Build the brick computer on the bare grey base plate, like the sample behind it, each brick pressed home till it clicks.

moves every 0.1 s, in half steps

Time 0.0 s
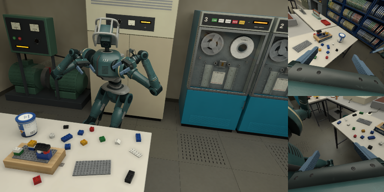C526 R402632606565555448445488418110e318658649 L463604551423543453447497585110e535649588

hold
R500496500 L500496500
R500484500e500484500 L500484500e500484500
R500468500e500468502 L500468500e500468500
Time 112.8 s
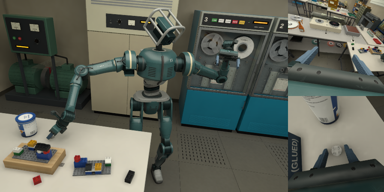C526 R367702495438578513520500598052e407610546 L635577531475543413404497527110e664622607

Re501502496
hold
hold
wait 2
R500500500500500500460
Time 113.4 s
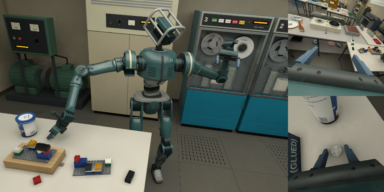C526 R367702495438578512520500598052e407610545 L635577531475543413404497527110e664622607

R500500500500500500460
R500500500500500500460
R500500500500500500460
R500500500500500500466
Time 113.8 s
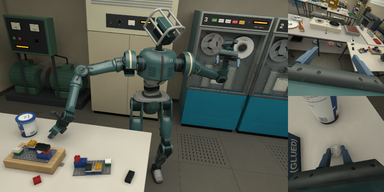C526 R367702495438578512520500598031e407610545 L635577531475543413404497527110e664622607

hold
R504484497
R510458490500498500500
R524438477500496500500
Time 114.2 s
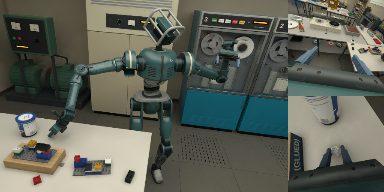C526 R368700494438578512519500598030e407609547 L635577531475543413404497527110e664622607

R544432464500494500500
R560440449500490500500
R571452441500490500500
R576464436500490500500
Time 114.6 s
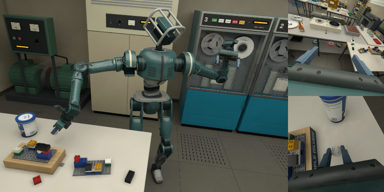C526 R380685484438578508513500599030e407606546 L635577531475543413404497527110e664622607

R580472433500490500500
R580482433500490502500
R583486430500488502500
R583490430500488500500
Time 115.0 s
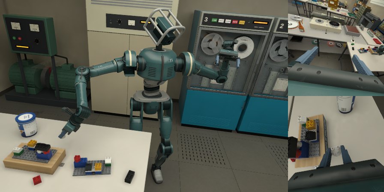C526 R397681470437577503505500600030e412610536 L635577531475543413404497527110e664622607

R581494431500490500500e542514442
R581496431500490500500e550512436
R583494430500488500500
R583496430500488500500
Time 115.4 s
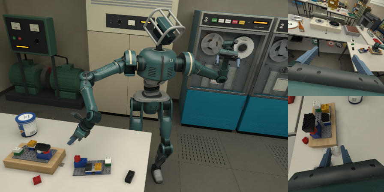C526 R413679457437578499498500600030e422614523 L635577531475543413404497527110e664622607

R583496430500490500500
R574502438500490500500
R562510448498490500500
R542518464498494500500
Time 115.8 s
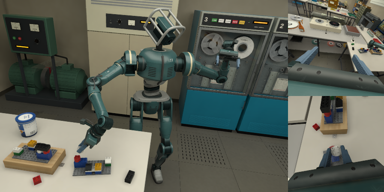C526 R429679443437578494490499600030e436617512 L635577531475543413404497527110e664622607

R523526480
R509524492500498500500
R504512497
hold
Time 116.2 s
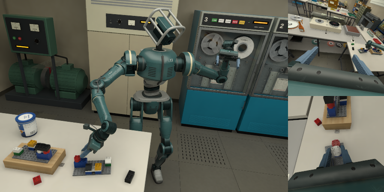C526 R434684439437577493488500599030e440619510 L635577531475543413404497527110e664622607

hold
hold
hold
R500506502
R498514502
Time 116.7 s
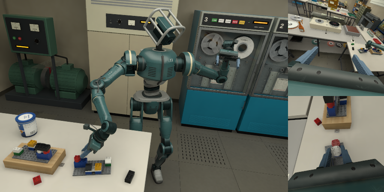C526 R434684439437578492488500599030e440619510 L635577531475543413404497527110e664622607

R498526502
R500532500
R502530500
R500536500
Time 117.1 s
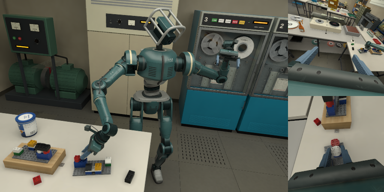C526 R434686440435576492489501599030e442621509 L636577532474542413404497527110e664622607

hold
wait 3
R496518499
hold
hold
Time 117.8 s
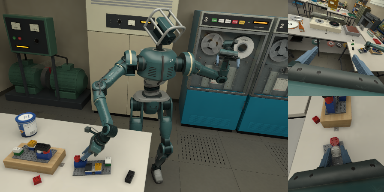C526 R435689440436577492488500599029e443622509 L635577532474542413404497527110e664622607

R489512498501502496500
R483510497501504496500
R483514497500504498500
R488518500
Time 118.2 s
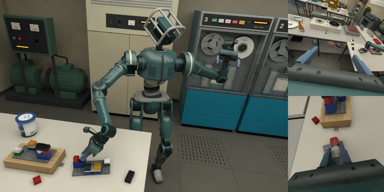C526 R434689439437577494491500600029e443621509 L635577532474543413404497527110e664622607

hold
hold
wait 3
R500506500
R506496497
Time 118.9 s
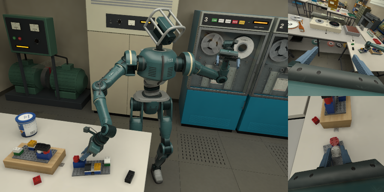C526 R434689439437577494490501600029e443621509 L635577531474543413404497527110e664622607

R506494497500498490500
R504494499500498480500
R500498500503498471500
R498502500505498469500
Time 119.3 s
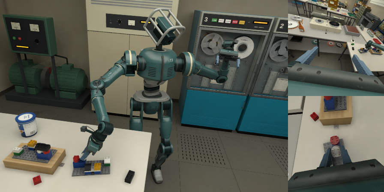C526 R435688439445583494489501599029e440620511 L635577531474543413404497527110e664622607

R498504500505496469500
R498504500505496469500
R498502500503496469500
R498502500503498471500
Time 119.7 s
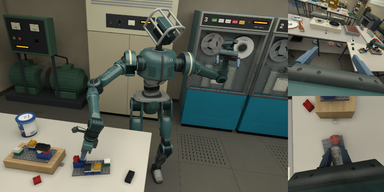C526 R434688439469595496487500599029e436619513 L635577531474543413404497527110e664622607

R498502500502498477500
R500502500503498481500
hold
R502502500499500496500
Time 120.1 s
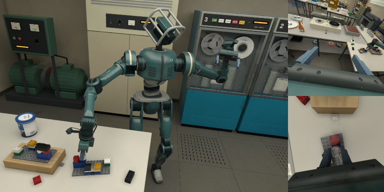C526 R434689439482598497485500599029e435619514 L635577531475543413404497527110e664622607

hold
hold
hold
R496506501
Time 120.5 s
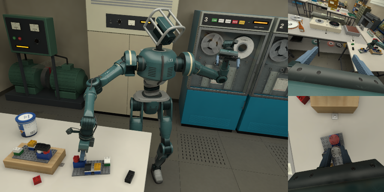C526 R434689439482598497486501599029e434619514 L635577531475543413404497527110e664622607

R494514501
R494516503
R498514500
hold
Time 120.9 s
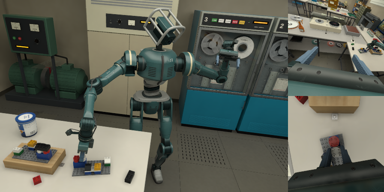C526 R433691439482598497486501599029e435620514 L635577531474543413404497527110e664622607

R500508500502500502500
hold
hold
hold
R500516500
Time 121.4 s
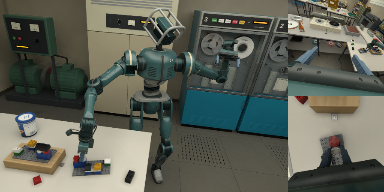C526 R433691439481598498486500599029e435620513 L635577531474543413404497527110e664622607

R500526500500500498500
R500530500
R498530500
R500520500
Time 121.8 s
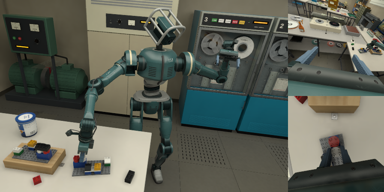C526 R433692439482598497486500599029e436620513 L636577532474542413404497527110e664622607

R500510502500500500500
R500508502
hold
hold
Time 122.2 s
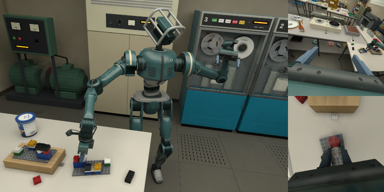C526 R433692439482598497486500599029e435620513 L635577531475543413404497527110e664622607

hold
R500506500500500500523
hold
R500504500
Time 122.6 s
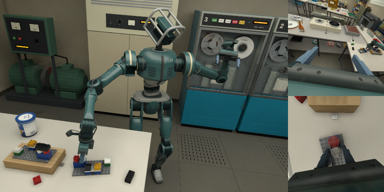C526 R433693439482598497486500599043e436621513 L635577531475543413404497527110e664622607

hold
R502496500
R510474498500496500500
R522454496500492502500
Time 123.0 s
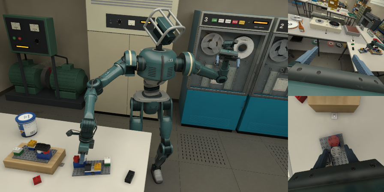C526 R434692439482598497485500599052e435620514 L635577531475543413404497527110e664622607

R539458493499482506500
R557478488497472509500
R565496486498468511500
R567504486496466511500
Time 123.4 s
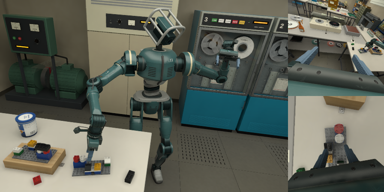C526 R445685437477597492467500594052e436618512 L635577531475543413404497527110e664622607

R565506486496466511500
R569506486496466511500
R567504486494466509500
R569504486494466509500
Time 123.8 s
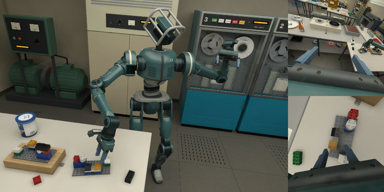C526 R458686435473595483447500585052e440619510 L635577531475543413404497527110e664622607

R567502486494468509500
R571502485493466507500
R569502486493466507500
R569504486491466508500
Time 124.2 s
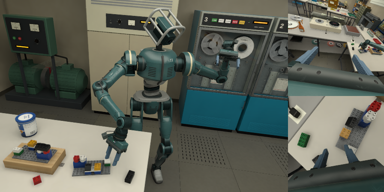C526 R474686431473591470426500567052e445620508 L635577531475543413404497527110e664622607

R569504486491466508500e524498488
R569506486491466506500
R570506483491468506500
R569512486489468504500
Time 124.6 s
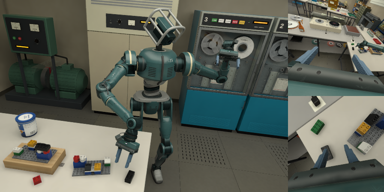C526 R489687428477588458412500547052e451621505 L635577531475543413404497527110e664622607

R559522488491472504500
R545530492494478503500
R526520495496488501500
hold
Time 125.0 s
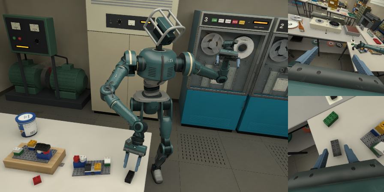C526 R499692427483585450405500532052e456624504 L635577531475543413404497527110e664622607

hold
hold
hold
R499528492500498500500
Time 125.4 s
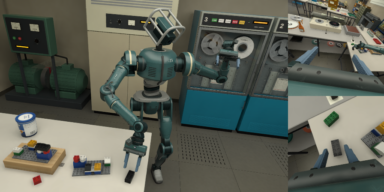C526 R499692427484585450405500532052e456624504 L635577531475543413404497527110e664622607

R498552486500496500500
R498552486
R496534489
R499516492
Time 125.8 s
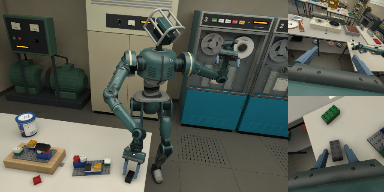C526 R498702424484585450405500530052e460628505 L635577531475543413404497527110e664622607

R500506498
hold
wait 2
R500500500500500500460
R500500500500500500460
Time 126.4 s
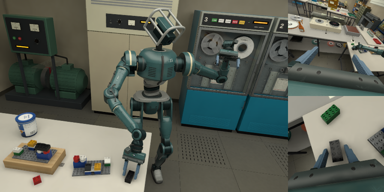C526 R498702424484585449405500530050e461628505 L635577531475543413404497527110e664622607

R500500500500500500460
R500500500500500500460
hold
hold
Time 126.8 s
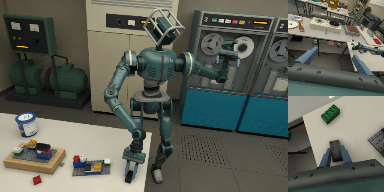C526 R498702424484585449405500530030e461628505 L635577531475543413404497527110e664622607

R496484501500502500500
R488456502500506500500
R474434505500514500500
R457432508500526500500
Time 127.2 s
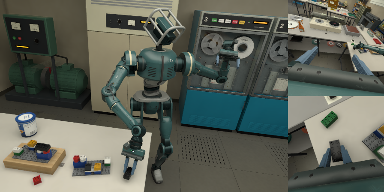C526 R495694424482585450406500535030e457625505 L635577531474543413404497527110e664622607

R443442512500534500500
R433452514500536500500
R426462515502538500500
R422470516502538500500
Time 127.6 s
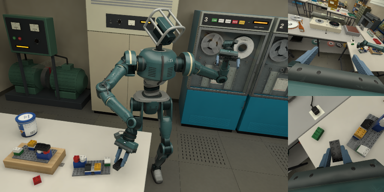C526 R482684427470585457418500558030e449620506 L635577531474543413404497527110e664622607

R420478518500538500500
R416484519500536500500
R416490519500536502500
R416492519500538502500e474488513
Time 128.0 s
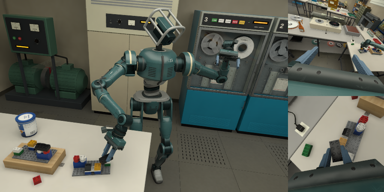C526 R464680431459585467437500578030e442618508 L635577531474543413404497527110e664622607

R418494519500538500500e477490510
R416494519500536500500e476492512
R418496521500536500500
R416496521500538500500
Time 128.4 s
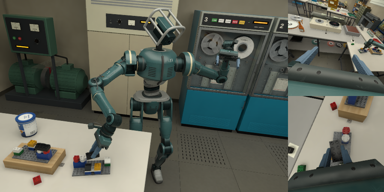C526 R446678435451585479461500592030e437616511 L635577531474543413404497527110e664622607

R422500518500536500500
R430508517500532502500
R446518514500526502500
R469526508500516500500
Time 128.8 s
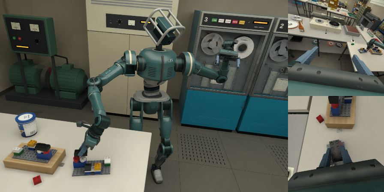C526 R432680438448585490482500598030e436617512 L635577531475543413404497527110e664622607

R488522502
R498512500
hold
R500500500500500500500
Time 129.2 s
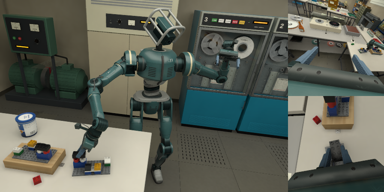C526 R430683438448585493486500599030e436618512 L635577531475543413404497527110e664622607

hold
hold
R500506502
R501514504500498500500
R500516502
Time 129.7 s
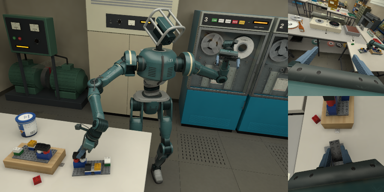C526 R430685439448585493486500599030e436619512 L635577531475543413404497527110e664622607

R500512500
R500508500
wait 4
R498508502
R496510503
R496522503502498498500
